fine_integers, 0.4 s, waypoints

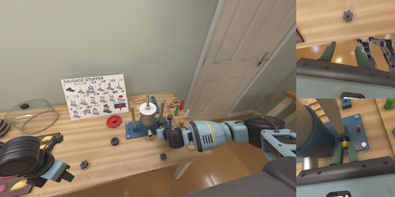R 520 -181 797, 70 0 -71, 0 -100 0, 14. L 347 290 875, -1 0 -100, -39 -92 0, 54. Base. Head -12 40. Camera 178 -18 1362, 75 -16 -64, -21 -98 0
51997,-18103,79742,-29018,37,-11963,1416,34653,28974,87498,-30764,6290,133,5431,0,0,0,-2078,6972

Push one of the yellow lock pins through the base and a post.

53365,-18092,79750,-28976,33,-12041,0,34694,28983,87473,-30767,6289,141,5431,9,1,0,-2096,6961
